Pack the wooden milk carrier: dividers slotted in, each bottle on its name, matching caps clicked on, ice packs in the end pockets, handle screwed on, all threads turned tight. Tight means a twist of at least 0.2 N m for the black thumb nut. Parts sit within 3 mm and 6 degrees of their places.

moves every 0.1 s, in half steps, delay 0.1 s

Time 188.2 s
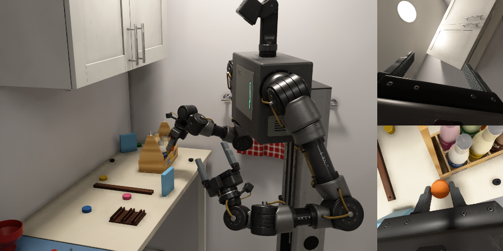C516 R472668738458587524541495591039e559653721 L512609553465423554436562546110e606648524

R469456606499530506500
R465464607496530501500
R463472607491528496500
R463480607488528493500
R463488605483528488500
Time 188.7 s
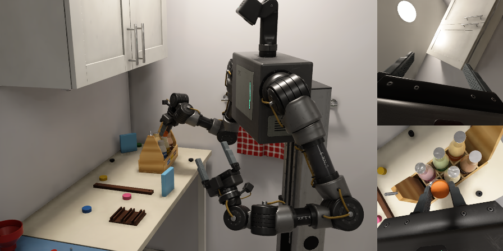C516 R464659761462587531561498579039e544648730 L512609553465423554436562546110e606648524

R462496601480528484500
R462500595479524482500
R465506586479520480500
R469508571481516482500
R476510555484512485500
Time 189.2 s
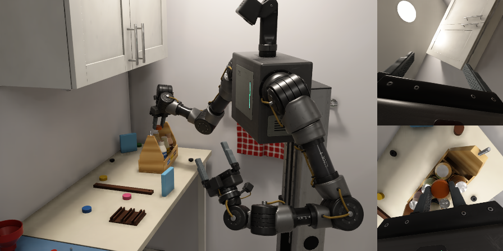C516 R454659788482596520577501563039e519637738 L512609554465423554436562546110e606648524

R484512537492508492500
R492510520495504495500
R497506507
R500502502500500498500
hold
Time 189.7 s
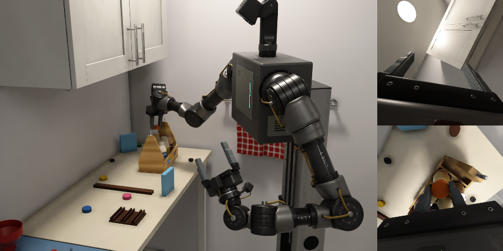C516 R451661794489598514581501559039e507628739 L512609554465423554436562546110e606648524

hold
hold
R500508498
R500518498
R500528498
R498532499
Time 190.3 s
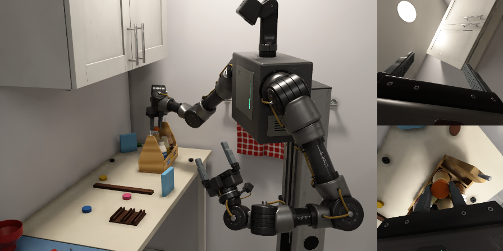C516 R451663794489598514581500559039e507629738 L512609554465423554436562546110e606648524

R500530498
R500522500
R502520500
R500528500
R500536500
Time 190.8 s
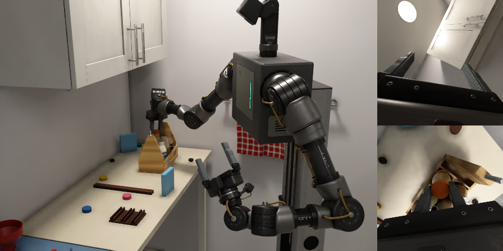C516 R451667794489598515581500559039e505630736 L512609553465423554436561546110e606648524

R500540500
R500540500
R497526503
hold
hold
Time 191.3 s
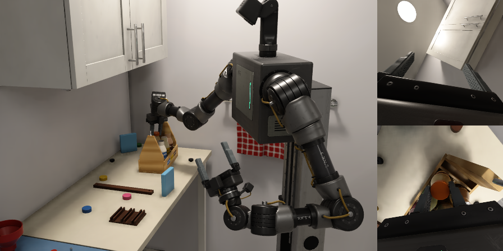C516 R451672794489598515581500559039e505631734 L512609553465423554436561546110e606648524

hold
hold
R500516500
R500520500
hold
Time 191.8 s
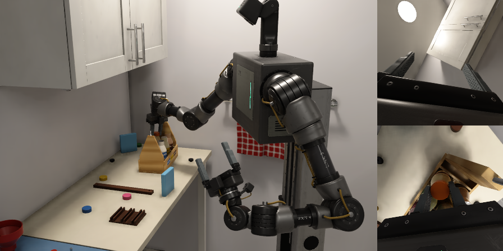C516 R451672794489598515581500559038e504631734 L512609553466423554436561546110e606648524

hold
hold
R498510500
R498500499
R498486500
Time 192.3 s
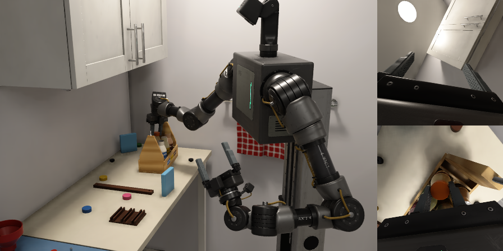C516 R451672794489598515581500559038e504631733 L512609553465423554436561546110e606648524

R500476500
R500474500
hold
hold
R500496500
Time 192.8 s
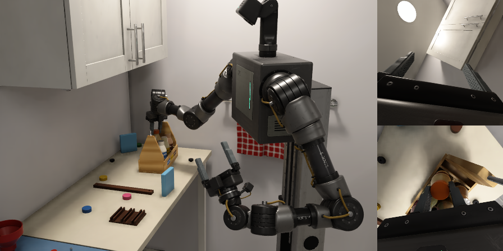C516 R451668794489598514581500559038e505630736 L512609554465423554436562546110e606648524

hold
R500492500
R502482500
R502474500
R502476500
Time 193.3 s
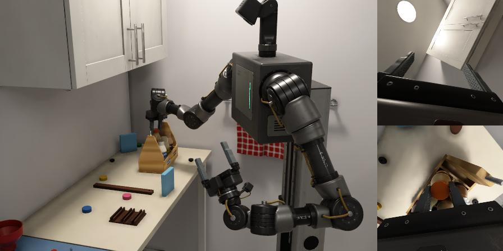C516 R451666794490598514581500559038e506630736 L512609554465423554436562546110e606648524

R501482498
hold
hold
hold
hold
R500500500507500504500
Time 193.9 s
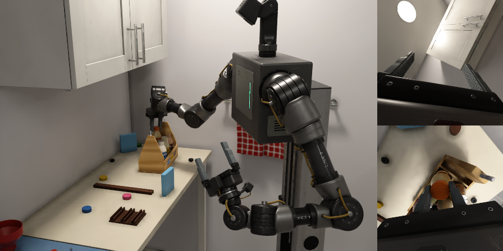C516 R451664794490598514581500559038e507629738 L512609554465423554436562546110e606648524

R500504500515500511500
R500514500520500516500
R499520502522500517500
R499522502517500512500
R498522500
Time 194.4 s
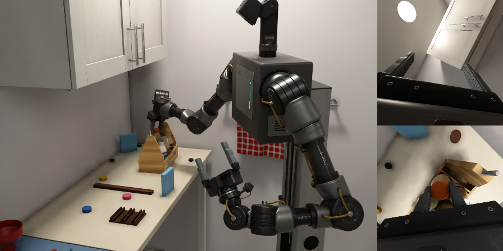C516 R451666794481595525581500559039e509635732 L512609554465423554436562546110e606648524

R498520500
R500520500
R500518500
R500518498
R500518498
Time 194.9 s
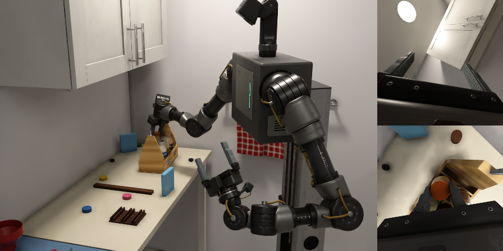C516 R451672795479593529581500559038e508638727 L512609554465423554436562546110e606648524

R500520498
hold
hold
hold
hold
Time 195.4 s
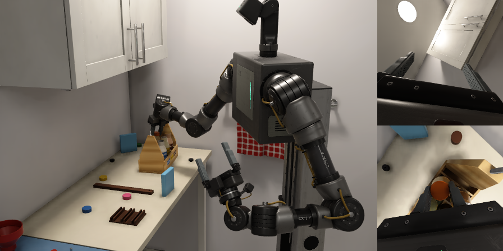C516 R451672795478593530581500559038e508638726 L512609553465423554436561546110e606648524

hold
R501510498
R500498498
R500484498
R500472500
R501474498
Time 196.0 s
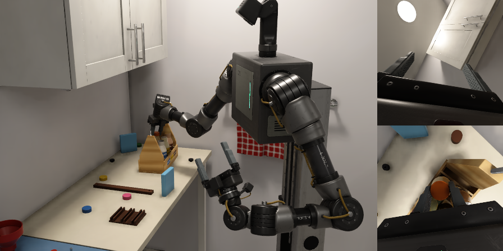C516 R451671795479593529581500559038e509638728 L512609554465423554436562546110e606648524

hold
hold
hold
hold
hold
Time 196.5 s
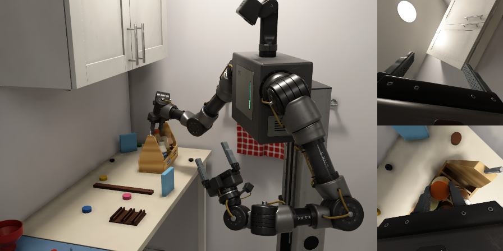C516 R451668794479593529581500559038e509637730 L512609554465423554436562546110e606648524

R502498500
R502504500
R502512500
R500516500
R500514500500500500511
